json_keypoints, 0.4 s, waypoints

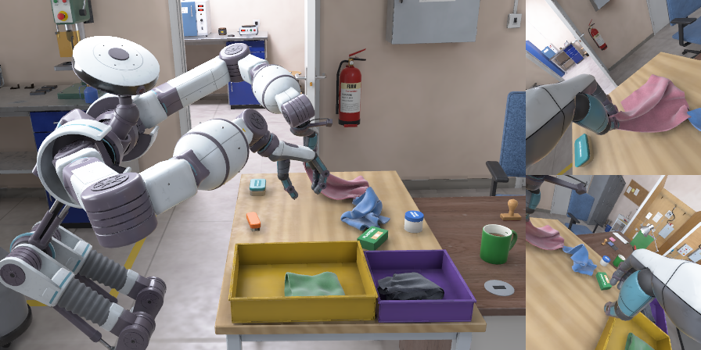R 696 -185 195, 20 5 -98, 95 24 21, 42, tips 21 27 153, 30 89 155, 6 89 154. L 737 195 135, 1 6 -100, -18 -98 -6, 0, tips 20 -47 154, 31 -63 155, 6 -64 155. Base. Camera 621 -1490 757, -3 93 -37, 100 2 -3
{"right": {"points": [672.1, -190.8, 312.2, 667.1, -192.2, 188.4, 725.6, -177.2, 201.2], "thumb": [20.9, 26.9, 153.2], "index": [29.7, 89.3, 154.5], "middle": [5.8, 88.9, 154.3]}, "left": {"points": [735.0, 188.2, 255.2, 735.0, 185.1, 134.8, 738.7, 204.7, 136.0], "thumb": [19.9, -46.7, 154.0], "index": [30.6, -63.4, 155.2], "middle": [5.6, -64.1, 154.6]}, "base": [0.0, 0.0, 0.000]}

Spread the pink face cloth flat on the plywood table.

{"right": {"points": [671.8, -190.7, 312.5, 666.8, -192.1, 188.7, 725.3, -177.1, 201.6], "thumb": [21.0, 26.7, 153.2], "index": [29.7, 88.8, 154.5], "middle": [5.8, 89.0, 154.3]}, "left": {"points": [727.0, 184.6, 249.6, 727.1, 180.5, 129.2, 730.2, 200.2, 130.2], "thumb": [24.9, -79.3, 140.4], "index": [28.2, -41.5, 145.4], "middle": [6.6, -53.8, 149.2]}, "base": [-0.1, 0.0, 0.000]}
